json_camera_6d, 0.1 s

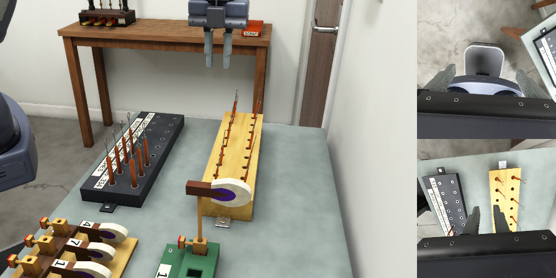R 19 -159 747, -1 87 50, 98 10 -15, 24. L -317 -364 900, 0 87 50, 63 39 -68, 110. Camera 417, 0 -87 -50
{"right": {"position": [0.019, -0.159, 0.747], "rotation": [0.182, -0.489, 0.853, 0.983, 0.099, -0.153], "gripper": 0.024}, "left": {"position": [-0.317, -0.364, 0.900], "rotation": [0.780, -0.309, 0.544, 0.625, 0.389, -0.676], "gripper": 0.110}}

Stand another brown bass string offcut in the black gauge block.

{"right": {"position": [0.051, -0.141, 0.780], "rotation": [0.181, -0.491, 0.852, 0.983, 0.093, -0.155], "gripper": 0.024}, "left": {"position": [-0.317, -0.364, 0.900], "rotation": [0.780, -0.308, 0.545, 0.626, 0.388, -0.676], "gripper": 0.110}}
